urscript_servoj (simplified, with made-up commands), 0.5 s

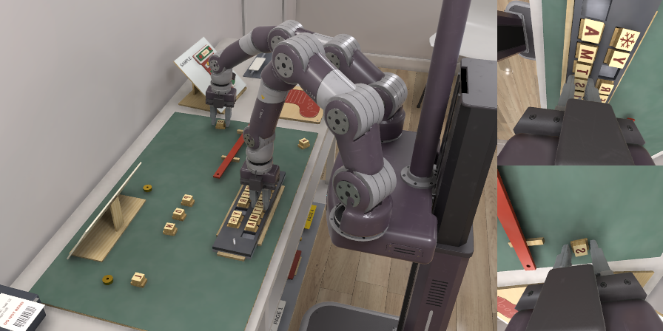R joints 17 58 16 51 2 51 -116, 589 -350 34, 7 1 -100, 99 13 7, 39. L joints -29 16 37 108 0 19 118, 336 35 45, 0 0 -100, 100 0 0, 23. Torso joints 690. Base. Camera 21 1082 991, 25 -76 -60, -95 -30 -2
right: servoj([0.3049, 1.0100, 0.2873, 0.8924, 0.0316, 0.8886, -2.0225])
right: rq_move(150)
left: servoj([-0.5059, 0.2859, 0.6411, 1.8822, 0.0082, 0.3317, 2.0652])
left: rq_move(194)
set_torso([0.690])
set_base([0.000, 0.000, 0.0000])

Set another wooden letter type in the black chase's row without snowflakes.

right: servoj([0.3043, 1.0144, 0.2850, 0.8879, 0.0329, 0.8920, -2.0311])
right: rq_move(207)
left: servoj([-0.5067, 0.2884, 0.6417, 1.8802, 0.0074, 0.3312, 2.0667])
left: rq_move(141)
set_base([0.000, 0.000, -0.0005])
